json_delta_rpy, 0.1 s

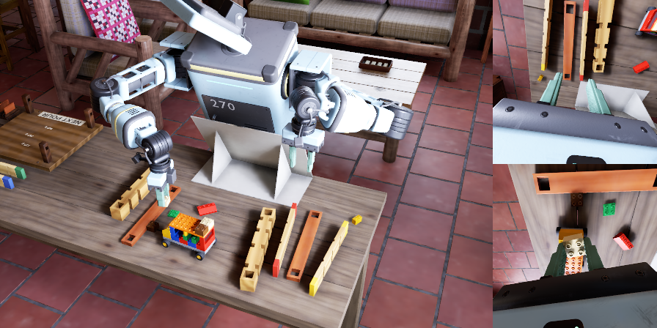R 511 -76 155, 2 -1 -100, -98 -19 -2, 31. L 382 336 314, 1 -1 -100, -6 -100 1, 43. Base. Camera 1618 722 1244, -74 -34 -58, -40 92 -2

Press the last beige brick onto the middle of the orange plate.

{"right": {"position": {"x": 3.6, "y": 22.5, "z": -2.4}, "rotation": {"roll": 0.1, "pitch": -0.1, "yaw": -3.0}, "grip": 0.00}}
